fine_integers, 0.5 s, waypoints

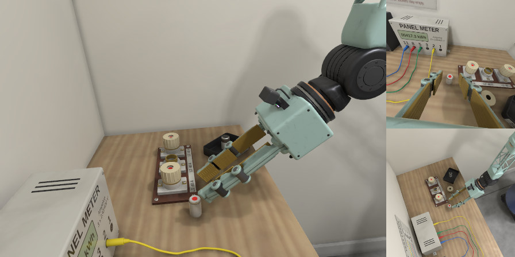R 936 -55 94, 76 -4 -64, -6 -100 0, 56. Camera 985 364 421, -4 -90 -43, -100 8 -6
93564,-5520,9416,28267,-876,13150,5593

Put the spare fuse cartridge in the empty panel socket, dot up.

96247,-5472,5946,28269,-870,13154,4993
